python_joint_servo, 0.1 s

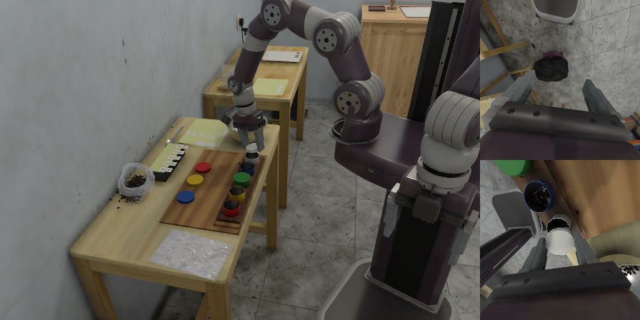R joints 89 28 36 90 -1 37 89, 64 -530 73, -1 19 -98, 5 -98 -19, 52. L joints -16 4 24 97 0 56 16, 403 89 280, 0 0 -100, 0 100 0, 94. Torso joints 619. Base. Camera 934 162 755, -63 -55 -55, -63 77 -4
right.servo_j([1.554, 0.491, 0.621, 1.577, -0.018, 0.642, 1.548])
right.gripper.move(0.052)
left.servo_j([-0.279, 0.062, 0.411, 1.689, 0.000, 0.979, 0.278])
left.gripper.move(0.094)
torso.move(0.619)
base.move(0.000, 0.000, 0.000)

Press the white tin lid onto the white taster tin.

right.servo_j([1.521, 0.613, 0.559, 1.464, -0.003, 0.822, 1.568])
right.gripper.move(0.042)
left.servo_j([-0.278, 0.062, 0.411, 1.690, 0.000, 0.980, 0.277])
